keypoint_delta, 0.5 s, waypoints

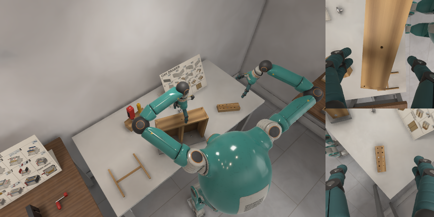R 520 1065 978, -32 93 17, -4 -19 98, 126, tips 0 -75 145, 12 74 147, -12 74 146. L 99 1067 756, 2 100 -1, 41 -2 -91, 110, tips 0 65 145, 12 -63 147, -12 -63 147. Base. Camera 1403, -1 80 60, 100 2 0

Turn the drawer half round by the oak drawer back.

R500501500500498505500500496t500501500i500500500m500500500 L511506504482503492506498511t500500500i500500500m500500500
